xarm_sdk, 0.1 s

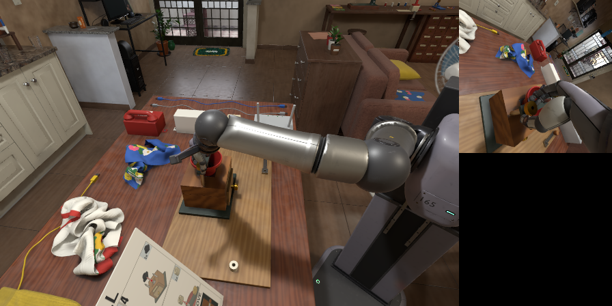R 436 -491 1061, 0 1 -100, -38 -92 -1, 29, tips 13 19 104, 20 60 106, 5 61 105, -8 34 54. Base. Camera 713 -104 1501, -54 -54 -65, -70 72 -1
arm.set_servo_cartesian([435.9, -490.7, 1061.0, -179.3, 0.4, -22.4])
arm.set_gripper_position(309)
arm.move_thumb(13.1, 18.6, 104.2)
arm.move_index(19.9, 60.3, 105.8)
arm.move_middle(4.9, 60.6, 105.5)
arm.move_ring(-8.2, 34.4, 53.8)
base.move(0.0, 0.0, 0.0)

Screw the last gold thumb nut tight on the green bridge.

arm.set_servo_cartesian([434.6, -491.4, 1060.8, -179.7, 0.3, 9.1])
arm.set_gripper_position(310)
arm.move_thumb(13.3, 18.1, 104.3)
arm.move_index(19.6, 60.1, 105.8)
arm.move_middle(5.7, 60.6, 105.5)
arm.move_ring(-8.2, 34.2, 54.5)
